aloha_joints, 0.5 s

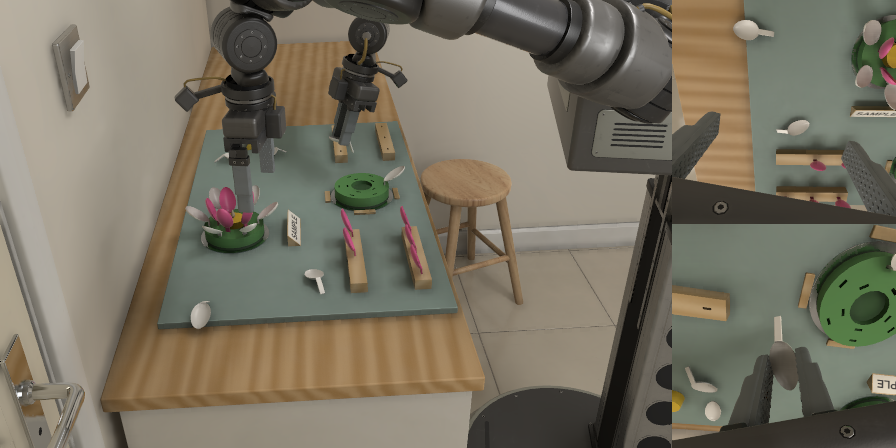R joints 103 23 -111 115 -64 -10 146, 516 -130 102, 25 11 -96, -57 82 -5, 22. L joints 119 28 -122 91 -72 25 149, 571 273 204, 0 0 -100, 0 -100 0, 110. Torso joints 746. Base. Camera 299 1152 679, 15 -84 -51, -99 -16 -3
[2.077, 0.496, -2.130, 1.585, -1.263, 0.436, 2.603, 1.00, 1.803, 0.401, -1.935, 2.011, -1.124, -0.179, 2.541, 0.20, 0.746, 0.000, 0.000, 0.000]

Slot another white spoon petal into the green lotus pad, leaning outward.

[2.076, 0.496, -2.130, 1.586, -1.263, 0.436, 2.604, 1.00, 1.685, 0.322, -1.857, 2.045, -0.872, -0.328, 2.002, 0.18, 0.746, 0.000, 0.000, 0.000]
